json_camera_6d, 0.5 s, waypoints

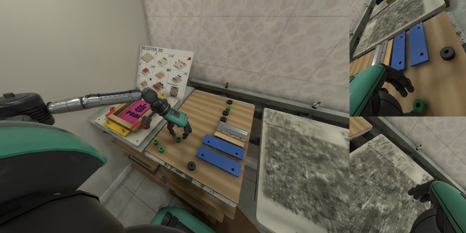R 524 157 278, 7 70 71, 50 -64 58, 96, tips 15 -12 123, 21 106 124, 4 106 125, -13 107 122, -28 104 102. L 19 83 525, 5 71 70, -98 -9 16, 30, tips 15 -25 124, 24 -69 125, 6 -69 125, -10 -40 66, -22 -39 59. Base. Head 30 38. Camera 1286, -5 -71 -71
{"right": {"position": [0.524, 0.157, 0.278], "rotation": [-0.862, -0.316, 0.395, 0.502, -0.638, 0.584], "gripper": 0.096, "thumb": [0.015, -0.012, 0.123], "index": [0.021, 0.106, 0.124], "middle": [0.004, 0.106, 0.125], "ring": [-0.013, 0.107, 0.122], "little": [-0.028, 0.104, 0.102]}, "left": {"position": [0.019, 0.083, 0.525], "rotation": [-0.178, 0.695, -0.697, -0.983, -0.091, 0.160], "gripper": 0.030, "thumb": [0.015, -0.025, 0.124], "index": [0.024, -0.069, 0.125], "middle": [0.006, -0.069, 0.125], "ring": [-0.010, -0.040, 0.066], "little": [-0.022, -0.039, 0.059]}, "base": [0.000, 0.000, 0.000], "head": [0.522, 0.663]}

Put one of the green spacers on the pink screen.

{"right": {"position": [0.524, 0.157, 0.278], "rotation": [-0.863, -0.316, 0.395, 0.502, -0.638, 0.585], "gripper": 0.096, "thumb": [0.015, -0.012, 0.123], "index": [0.021, 0.106, 0.124], "middle": [0.004, 0.106, 0.125], "ring": [-0.013, 0.107, 0.122], "little": [-0.028, 0.104, 0.102]}, "left": {"position": [0.018, 0.106, 0.549], "rotation": [-0.176, 0.691, -0.702, -0.984, -0.094, 0.154], "gripper": 0.030, "thumb": [0.015, -0.024, 0.124], "index": [0.024, -0.069, 0.125], "middle": [0.006, -0.070, 0.125], "ring": [-0.010, -0.040, 0.066], "little": [-0.021, -0.039, 0.059]}, "base": [0.000, 0.000, 0.000], "head": [0.522, 0.663]}
